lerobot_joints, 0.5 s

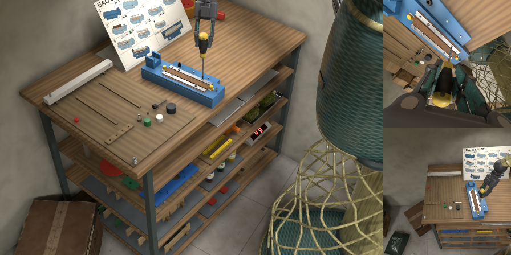R joints 160 45 -15 126 -17 -30 -98, 532 -389 223, 7 46 -89, -99 13 -1, 31. Torso joints 745. Base. Camera 601 1131 1276, -1 -71 -70, -100 1 0
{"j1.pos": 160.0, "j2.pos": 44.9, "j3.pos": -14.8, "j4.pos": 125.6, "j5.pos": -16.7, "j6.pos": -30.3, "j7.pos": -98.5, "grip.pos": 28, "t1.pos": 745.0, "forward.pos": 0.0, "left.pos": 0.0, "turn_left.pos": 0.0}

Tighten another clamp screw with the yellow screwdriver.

{"j1.pos": 154.5, "j2.pos": 45.6, "j3.pos": -5.8, "j4.pos": 119.6, "j5.pos": -23.0, "j6.pos": -44.5, "j7.pos": -111.0, "grip.pos": 0, "t1.pos": 746.4, "forward.pos": 0.1, "left.pos": 0.0, "turn_left.pos": 0.0}
